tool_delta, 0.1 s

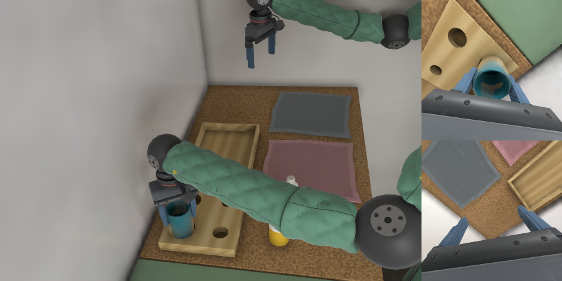R 107 631 1298, 0 100 0, -64 0 -77, 110. L -162 794 761, 0 100 0, -95 0 -32, 65. Base. Camera 875, -6 59 80, 99 10 0

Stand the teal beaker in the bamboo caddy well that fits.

R500500500500500500500 L501500504500500500490
